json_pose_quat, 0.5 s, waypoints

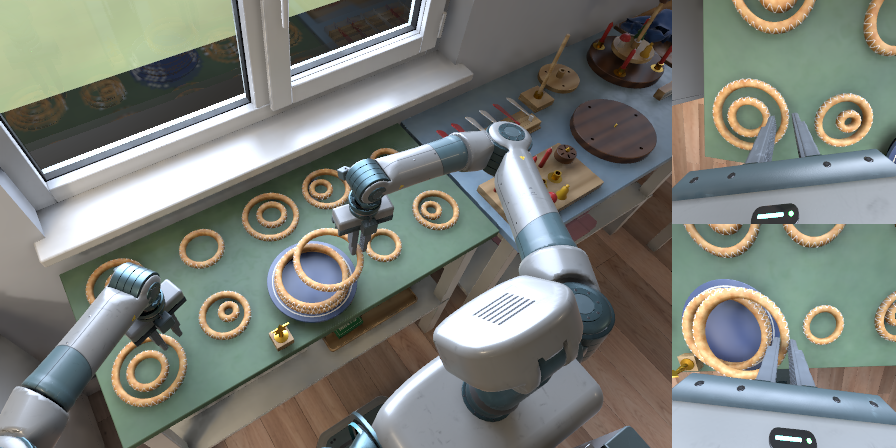R 501 -121 101, 0 0 -100, -18 -98 0, 17. L 542 354 55, 0 0 -100, 34 -94 0, 30. Base. Camera 31 286 1131, 45 -32 -83, -53 -85 4
{"right": {"position": [0.501, -0.121, 0.101], "rotation": [0.000, 0.996, -0.090, 0.001], "gripper": 0.017}, "left": {"position": [0.542, 0.354, 0.055], "rotation": [0.002, -0.985, -0.173, 0.000], "gripper": 0.030}, "base": [0.000, 0.000, 0.000]}

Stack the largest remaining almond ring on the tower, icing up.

{"right": {"position": [0.498, -0.074, 0.082], "rotation": [-0.004, 0.996, -0.089, 0.002], "gripper": 0.014}, "left": {"position": [0.542, 0.355, 0.055]}}
